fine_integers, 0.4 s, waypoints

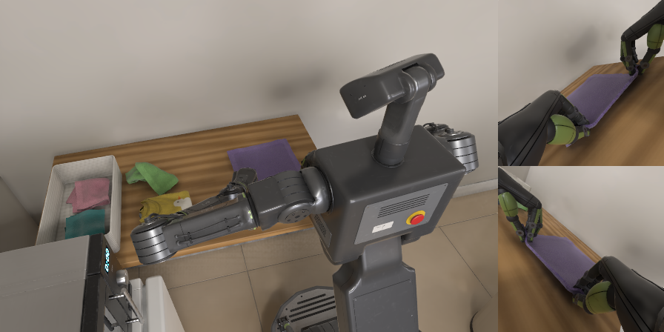R 363 18 924, 30 29 -91, 82 41 40, 0, tips 15 38 125, 21 54 127, 4 50 127, -13 47 122, -28 49 109. L 364 207 922, 31 -29 -91, -83 39 -41, 0, tips 15 -39 126, 21 -52 126, 3 -50 127, -12 -47 122, -27 -49 109. Base. Camera -444 442 1863, 68 -19 -71, -29 -95 -3
36290,1801,92356,15317,25446,6305,0,1453,3808,12513,2104,5437,12669,447,4961,12652,-1286,4726,12180,-2783,4887,10937,36364,20721,92174,-15477,25284,-6378,0,1535,-3949,12597,2113,-5202,12607,338,-4969,12658,-1240,-4681,12180,-2716,-4912,10917,0,0,0

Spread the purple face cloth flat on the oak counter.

36113,1750,92306,15316,25489,6302,30,1753,6108,11613,1966,3819,12023,467,4136,12179,-1284,4777,12177,-2780,4940,10932,36218,20981,92123,-15524,25369,-6236,0,1710,-6562,11590,1968,-3819,12123,459,-4142,12265,-1240,-4673,12180,-2705,-4911,10918,-7,0,1
